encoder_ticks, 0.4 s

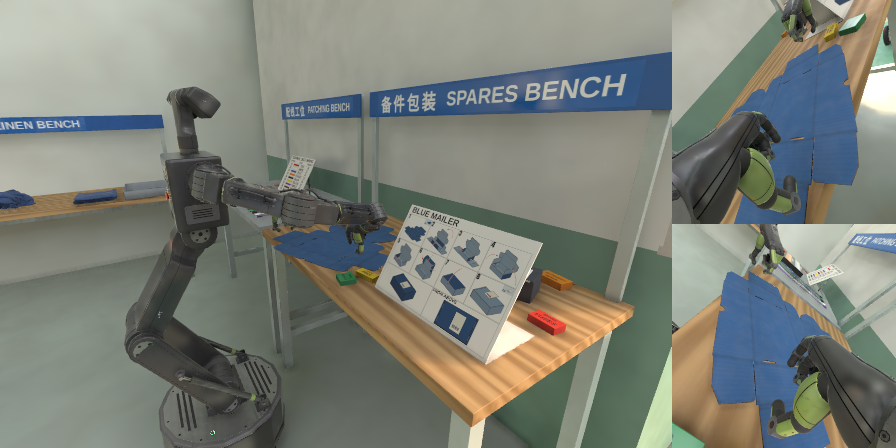R joints 75 58 -89 70 137 -65 -88, 507 -298 69, 4 20 -98, 14 97 20, 32, tips 15 14 108, 16 79 109, 6 43 74, -10 40 66, -22 39 60. L joints 54 51 -80 133 27 -56 49, 379 64 60, 14 -12 -98, -73 65 -19, 32, tips 15 -14 108, 16 -79 109, 6 -43 74, -10 -40 66, -21 -39 60. Torso joints 452. Base. Camera -119 -1263 543, 47 83 -31, 86 -50 -3
2898,2713,1037,2846,3607,1304,1050,32,15,14,108,16,79,109,6,43,74,-10,40,66,-22,39,60,2659,2628,1135,3567,2350,1411,2601,32,15,-14,108,16,-79,109,6,-43,74,-10,-40,66,-21,-39,60,452,0,0,2048

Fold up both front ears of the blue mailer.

2843,2691,1048,2814,3611,1325,1006,32,15,14,108,16,79,109,6,44,74,-10,40,66,-21,39,60,2599,2617,1120,3524,2279,1453,2604,32,15,-14,108,16,-79,109,6,-44,74,-10,-40,66,-21,-40,60,452,0,0,2048
